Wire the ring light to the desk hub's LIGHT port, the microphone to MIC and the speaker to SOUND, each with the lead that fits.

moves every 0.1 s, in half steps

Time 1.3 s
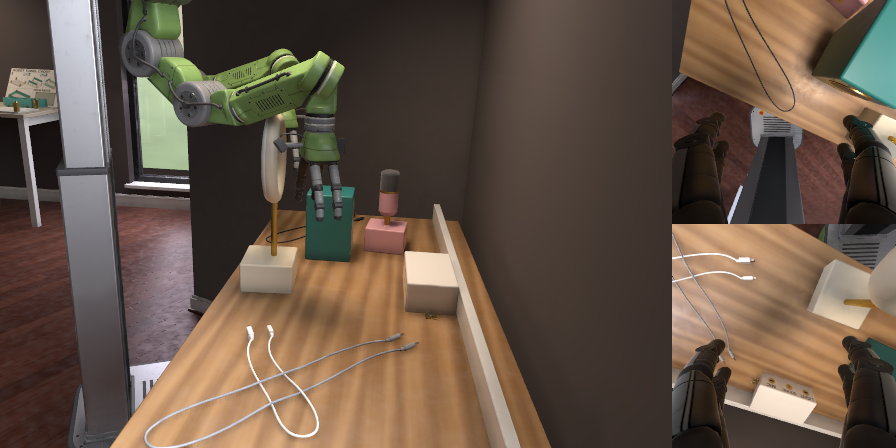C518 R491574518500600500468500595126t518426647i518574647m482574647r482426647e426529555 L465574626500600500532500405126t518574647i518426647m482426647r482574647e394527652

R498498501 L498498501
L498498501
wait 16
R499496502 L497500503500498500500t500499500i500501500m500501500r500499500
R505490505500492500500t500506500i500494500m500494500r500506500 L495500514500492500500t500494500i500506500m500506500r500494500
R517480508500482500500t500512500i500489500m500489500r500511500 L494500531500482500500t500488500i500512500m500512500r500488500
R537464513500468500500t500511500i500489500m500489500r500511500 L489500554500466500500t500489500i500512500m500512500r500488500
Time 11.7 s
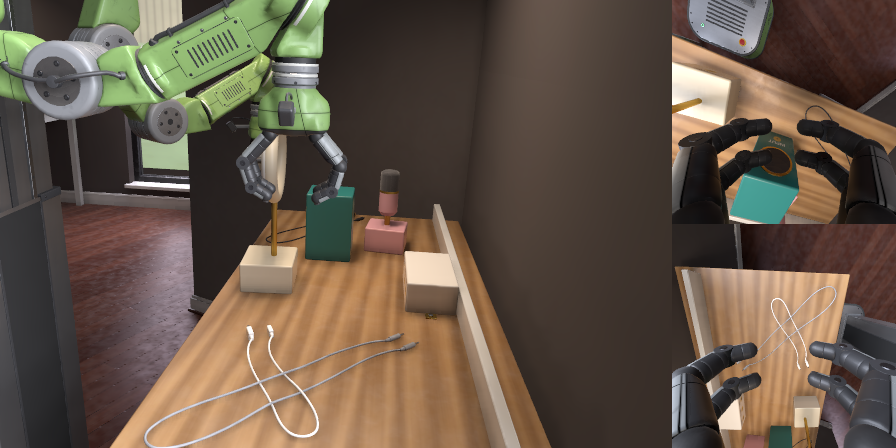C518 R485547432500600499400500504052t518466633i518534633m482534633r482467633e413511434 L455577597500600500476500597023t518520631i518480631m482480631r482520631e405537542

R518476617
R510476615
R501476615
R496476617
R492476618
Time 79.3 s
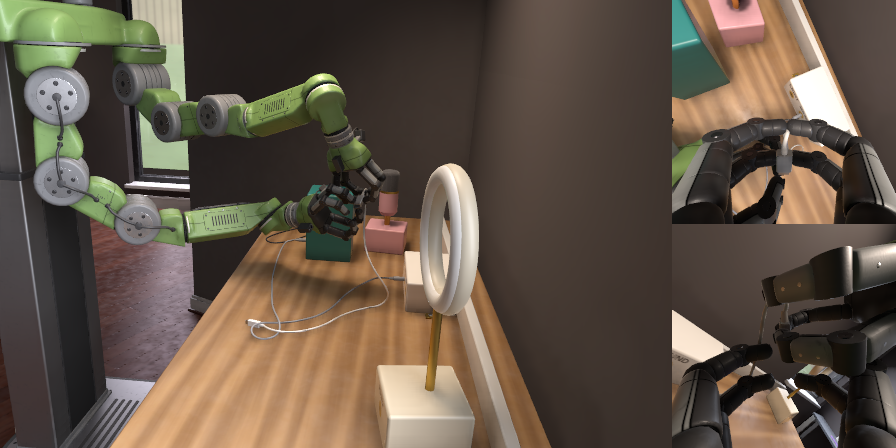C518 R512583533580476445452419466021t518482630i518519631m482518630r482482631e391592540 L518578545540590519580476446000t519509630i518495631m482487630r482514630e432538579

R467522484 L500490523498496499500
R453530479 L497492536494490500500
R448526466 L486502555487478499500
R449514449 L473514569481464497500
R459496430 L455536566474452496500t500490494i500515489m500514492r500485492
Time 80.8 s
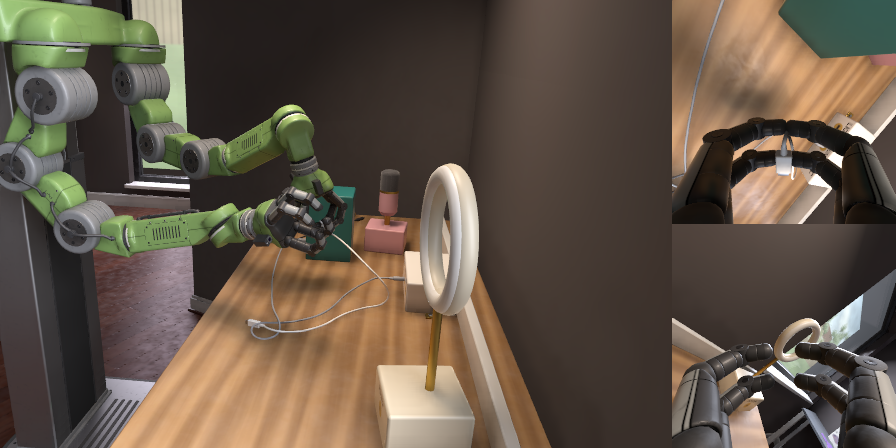C518 R495571479580477445452419466021t518482630i518519631m482518630r482482631e369593526 L496599549531595509584468544000t518508629i518496630m482487629r482513629e419567588

Lt500492496i500514492m500513494r500488495
Li500514491r500487494
Li500515490r500487493
Lm500514492
hold
R499498504
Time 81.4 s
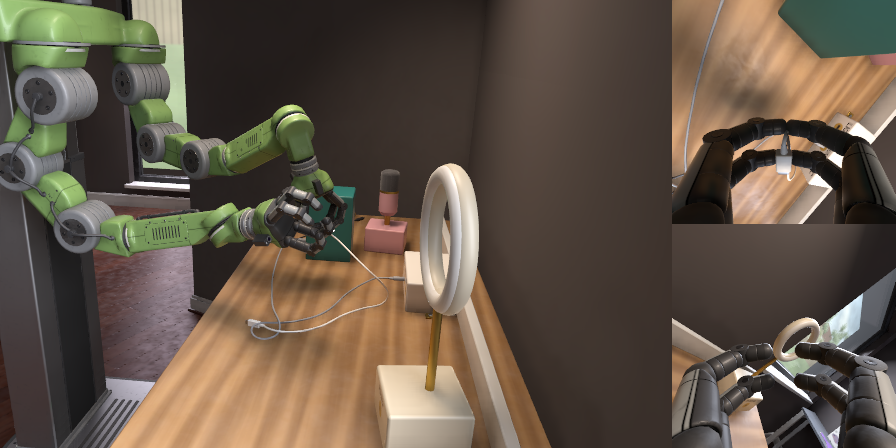C518 R495571479580477444452419466021t518482630i518519631m482518630r482482631e369593526 L496599549531595509584469544000t518508630i518495631m482487630r482514630e419567588

hold
R499498504
hold
hold
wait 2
B501500500
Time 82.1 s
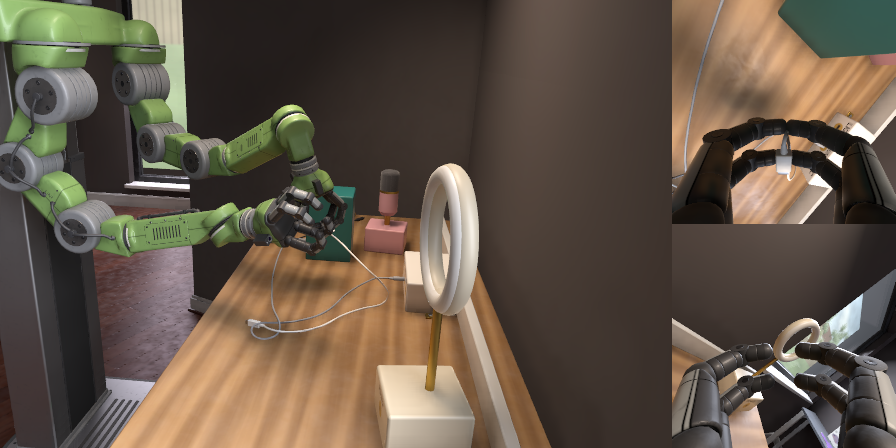C518 R495571479580477444452419466021t518482630i518519631m482518630r482482631e369593526 L496599549531595509584469544000t518508630i518495631m482487630r482514630e419567588

B503499500
B504499500
B505499500
B506499500
L499498502 B507498500
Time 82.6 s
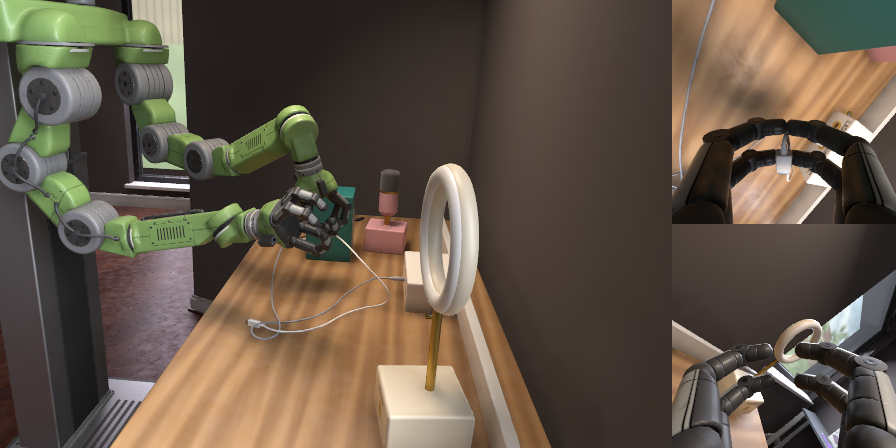C518 R498571479580477444452419466021t518482630i518519631m482518630r482482631e371593526 L499599548531595509584469544000t518508630i518495631m482487630r482514630e422567587

B508498500
B509498499
B509497499
B509497500
B510497500
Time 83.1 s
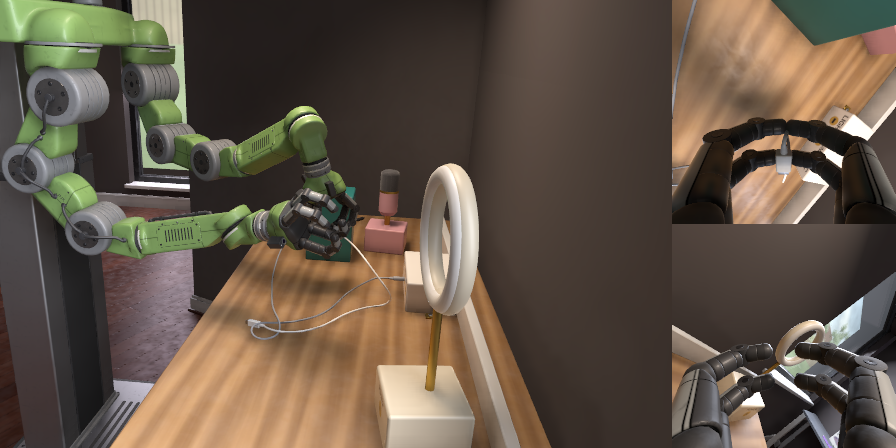C518 R502571477580477444452419466021t518482630i518519631m482518630r482482631e376593524 L503599546531595509584469544000t518508630i518496631m482487630r482514630e426567585

B510498500
B510498500
B510497499
B510497499
B509498500
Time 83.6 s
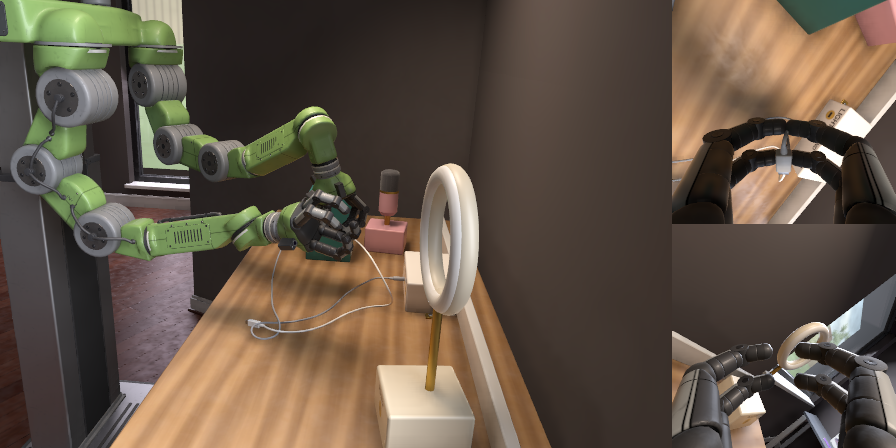C518 R507571474580477444452419466021t518482630i518519631m482518630r482482631e381593522 L509599544531595509584469543000t518508630i518496631m482487630r482514630e432567583

B508498500
B507498500
B506498500
B506499500
B505499500
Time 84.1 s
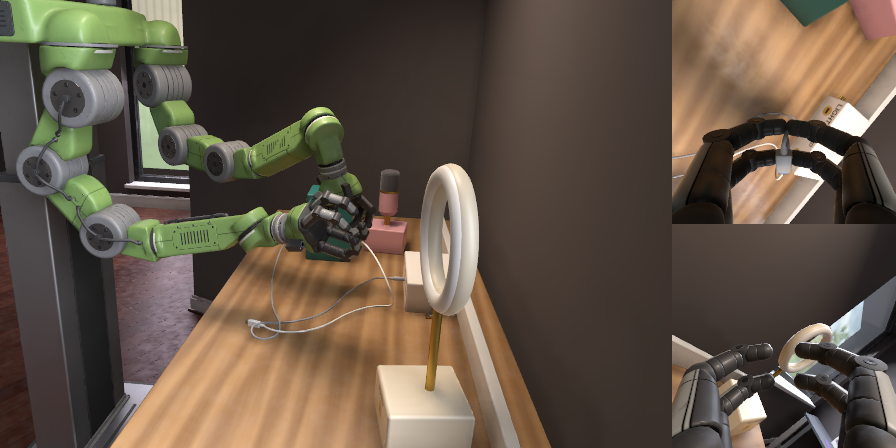C518 R511571473580477444452419466021t518482630i518519631m482518630r482482631e384593521 L512599543531595509584468543000t518508630i518496631m482487630r482514630e435567582

hold
B501499500
hold
B501500500
B502500500
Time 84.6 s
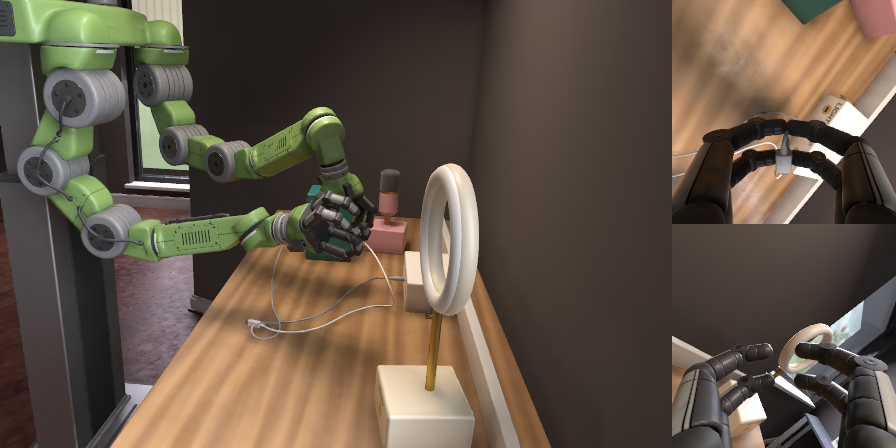C518 R511571473580476444452419466021t518482630i518519631m482518630r482482631e385593520 L512599543531595509584468543000t518508630i518496631m482487630r482514630e436567581

B504499499
B505499499
B506499500
B507498500
B508498500
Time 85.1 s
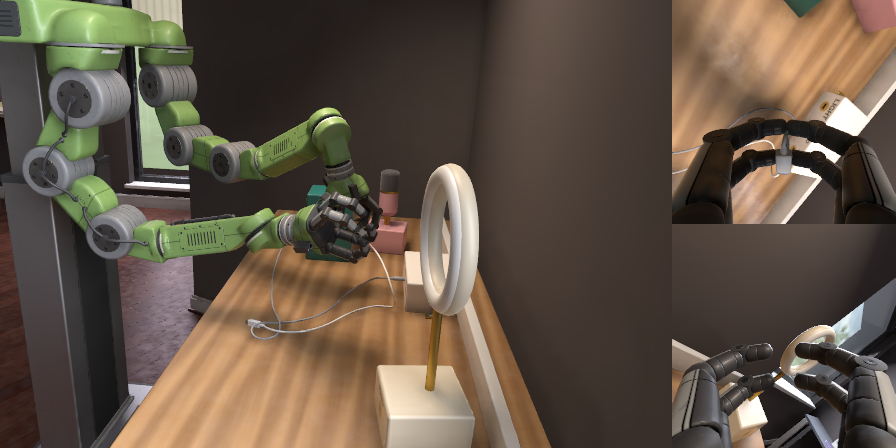C518 R514571472579477444452419466021t518482630i518519631m482518630r482482631e388593519 L516599541531595509585469543000t518508630i518496631m482487630r482514630e439567580

B509498500
B509497500
B509497499
B510498499
B510498500
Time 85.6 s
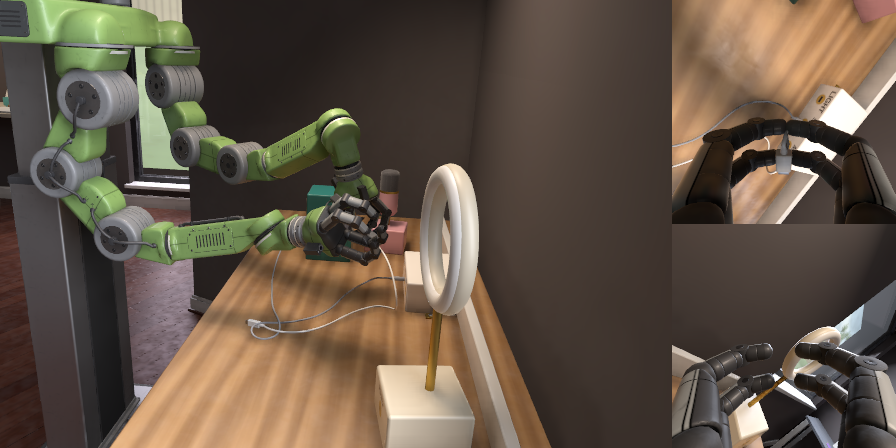C518 R519571470579477444452419466021t518482630i518519631m482518630r482482631e393593518 L520599539531595509585469543000t518508630i518496631m482487630r482514630e444567579

B510497500
B510497500
B510498500
B509498500
B508498499
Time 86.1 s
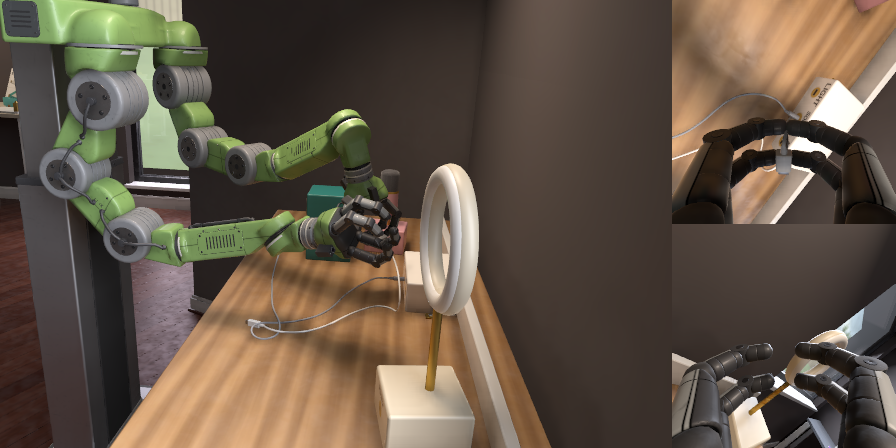C518 R524571468579477444452419466021t518482630i518519631m482518630r482482631e398593516 L526599537531595509585469543000t518508630i518496631m482487630r482514630e449567577

B507498499
B506498500
B505498500
B505499500
hold
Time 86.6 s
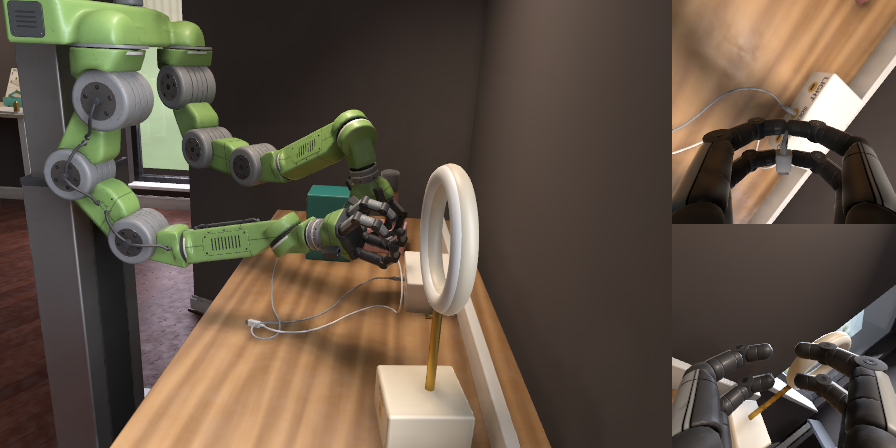C518 R527571466579477444452419466021t518482630i518519631m482518630r482482631e401593514 L528599536531595509585469543000t518508630i518496631m482487630r482514630e452567575

B502500500
hold
hold
B502499500
B504499500
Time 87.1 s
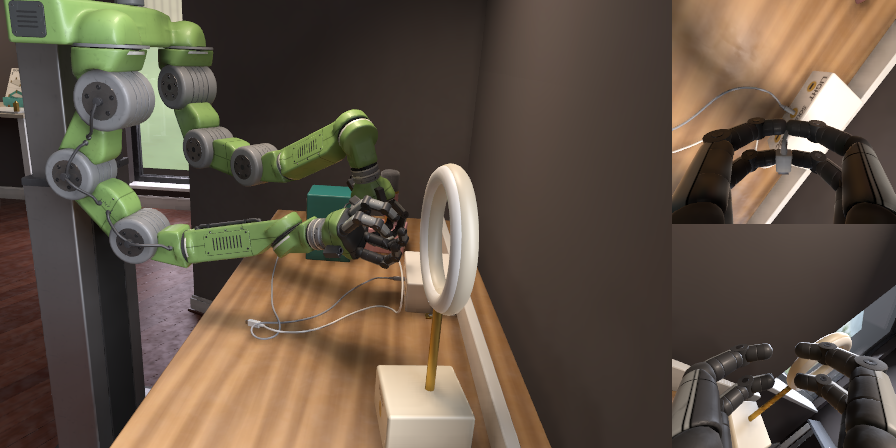C518 R528571466579476444452419466021t518482630i518519631m482518630r482482631e402593514 L529598536531595509585468543000t518508630i518496631m482487630r482514630e453567575

B505499500
B506498500
B507498500
B508498499
B509498499
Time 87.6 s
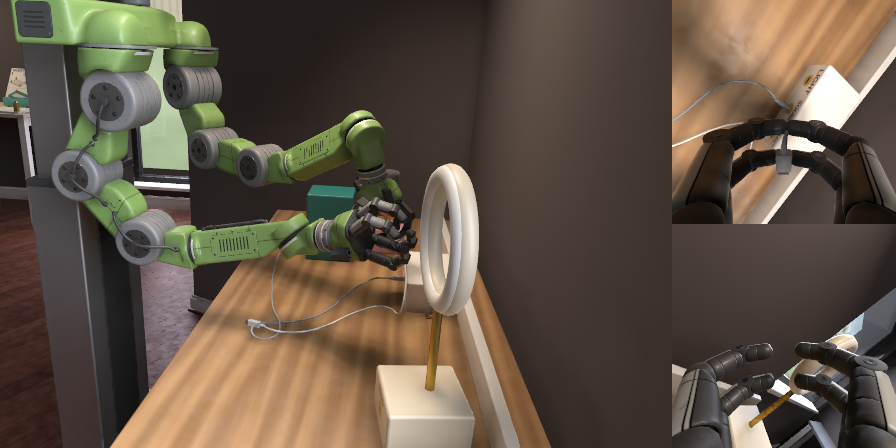C518 R531571465579477444452419466021t518482630i518519631m482518630r482482631e405593513 L533599534531595509585469543000t518508630i518495631m482487630r482514630e457567574

B510497500
B510497500
B510497500
B510498500
B510498500
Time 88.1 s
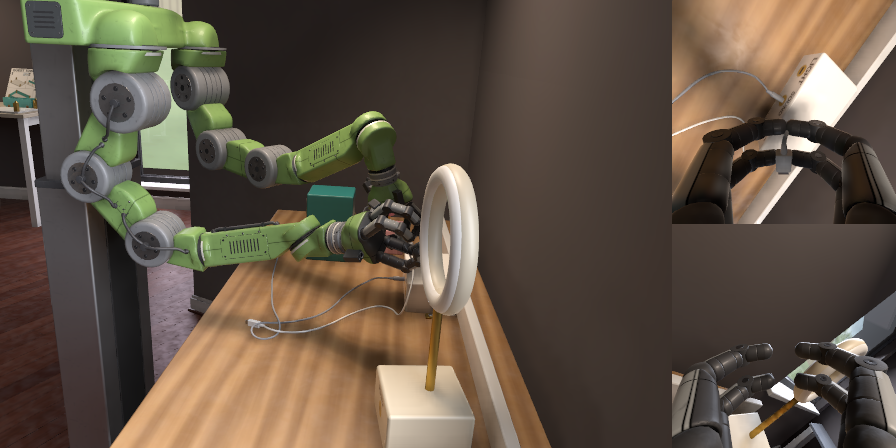C518 R537571462579477444452419466021t518482630i518519631m482518630r482482631e411593511 L538599532531595509585469543000t518508630i518495631m482487630r482514630e462567572

B509498499
B509498499
B508498500
B507498500
B506498500
